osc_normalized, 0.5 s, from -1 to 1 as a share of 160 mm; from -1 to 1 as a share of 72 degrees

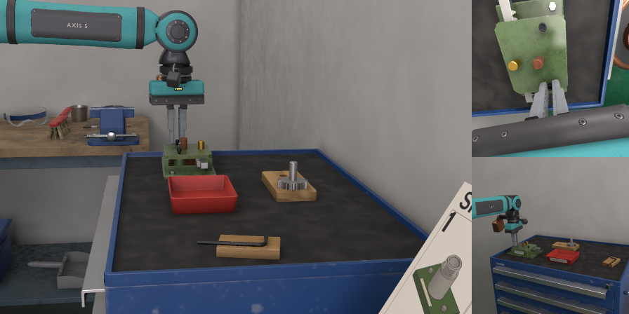R 699 -39 1021, 0 0 -100, -100 0 0, 9. Camera 493 -1310 1277, 25 94 -23, 97 -25 1

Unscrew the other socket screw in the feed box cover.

[0.000, 0.002, 0.021, 0.002, 0.001, 0.032, 1.00]
